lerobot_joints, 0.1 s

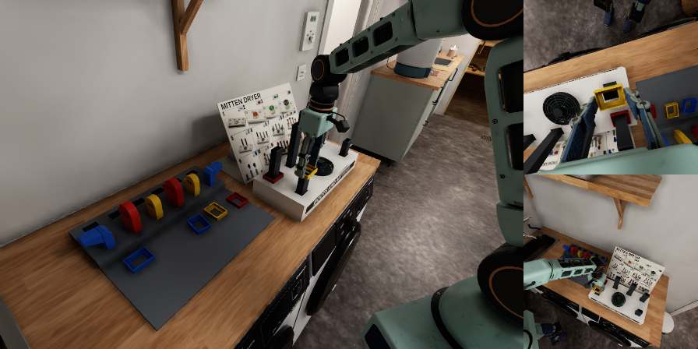R joints -12 27 -3 96 2 56 -26, 529 87 174, 0 0 -100, -57 82 0, 59. Torso joints 425. Base. Camera -52 450 604, 76 -29 -58, -29 -95 9
{"j1.pos": -12.4, "j2.pos": 27.3, "j3.pos": -3.4, "j4.pos": 96.3, "j5.pos": 1.9, "j6.pos": 56.3, "j7.pos": -26.4, "grip.pos": 43, "t1.pos": 424.6, "forward.pos": 0.0, "left.pos": 0.0, "turn_left.pos": 0.0}

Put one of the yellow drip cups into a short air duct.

{"j1.pos": -12.3, "j2.pos": 27.9, "j3.pos": -3.3, "j4.pos": 97.4, "j5.pos": 2.0, "j6.pos": 54.2, "j7.pos": -26.4, "grip.pos": 41, "t1.pos": 424.6, "forward.pos": -0.1, "left.pos": -0.1, "turn_left.pos": 0.0}
